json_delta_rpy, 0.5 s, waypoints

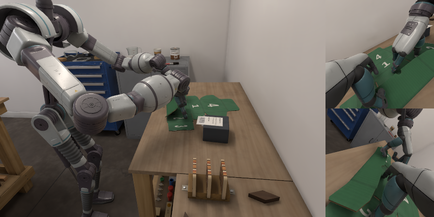R 698 -68 17, 24 0 -97, 2 100 0, 88, tips 21 -16 150, 21 129 152, 9 54 93. L 680 78 44, 6 -17 -98, -97 24 -10, 33, tips 24 -21 136, 24 -94 138, 9 -55 93. Base. Camera 584 -1106 559, -1 89 -45, 100 -2 -6

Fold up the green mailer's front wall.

{"right": {"position": {"x": 0.5, "y": -2.3, "z": -25.7}, "rotation": {"roll": -1.8, "pitch": 1.0, "yaw": 0.0}, "grip": 0.61, "thumb": {"thumb_x": 5.5, "thumb_y": 8.3, "thumb_z": 2.2}, "index": {"index_x": 7.5, "index_y": -15.4, "index_z": 4.7}, "middle": {"middle_x": 0.0, "middle_y": 0.0, "middle_z": -0.1}}, "left": {"position": {"x": -48.7, "y": -0.1, "z": 29.0}, "rotation": {"roll": -0.1, "pitch": -0.4, "yaw": -0.1}, "grip": 0.23, "thumb": {"thumb_x": -3.0, "thumb_y": -6.0, "thumb_z": 0.0}, "index": {"index_x": -0.2, "index_y": 0.2, "index_z": 0.9}, "middle": {"middle_x": -0.8, "middle_y": 0.2, "middle_z": 0.3}}, "base": {"forward": 0.1, "left": 0.1, "turn_left": 0.0}}
